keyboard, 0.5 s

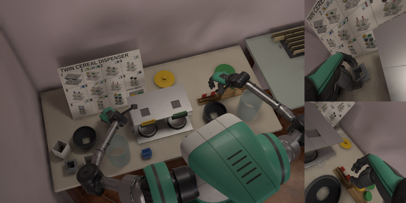R 285 1550 977, -6 100 1, -61 -5 79, 15, tips 15 32 124, 24 61 125, 7 62 125, -10 40 66, -21 39 59. L -239 1643 847, -1 100 0, 63 1 -78, 50, tips 15 -14 124, 23 -80 126, 6 -80 125, -10 -40 66, -21 -39 60. Base. Camera 2464, -2 86 50, 100 2 0

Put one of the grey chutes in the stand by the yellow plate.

L> f11 w1
